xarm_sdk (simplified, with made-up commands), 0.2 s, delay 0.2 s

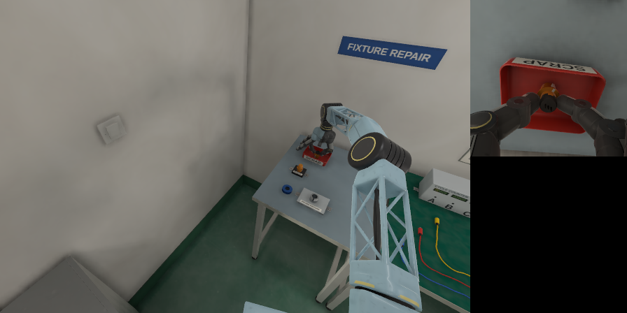R 1021 -27 56, 12 -4 -99, 31 95 0, 18, tips 0 -22 176, 30 108 171, 0 19 178, -30 102 173. Camera 21 223 838, 72 17 -67, 23 -97 0
arm.set_servo_cartesian([1021.3, -27.1, 56.4, 180.0, 6.9, 161.8])
arm.set_gripper_position(103)
arm.move_thumb(0.0, -22.5, 175.6)
arm.move_index(30.3, 107.7, 170.5)
arm.move_middle(0.0, 19.3, 177.7)
arm.move_ring(-30.3, 102.4, 173.5)

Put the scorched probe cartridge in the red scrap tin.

arm.set_servo_cartesian([1021.3, -27.0, 54.6, 180.0, 6.9, 162.8])
arm.set_gripper_position(141)
arm.move_thumb(0.0, -27.2, 175.7)
arm.move_index(30.3, 111.2, 168.5)
arm.move_middle(0.0, 24.2, 177.8)
arm.move_ring(-30.3, 103.7, 173.3)
